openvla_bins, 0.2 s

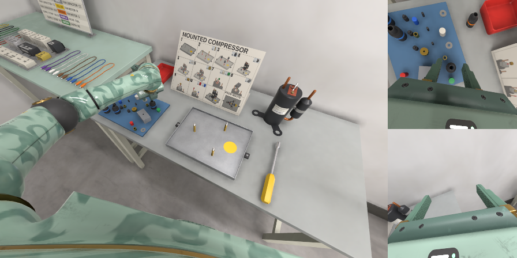R 638 67 334, 59 -46 66, 78 55 -31, 110. L -213 -159 736, -27 12 95, 85 -43 30, 48. Base. Head 14 55. Camera 604, 0 -57 -82

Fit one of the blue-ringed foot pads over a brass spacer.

128 128 128 128 128 128 255 130 140 144 130 128 128 98 128 128 128 128 128
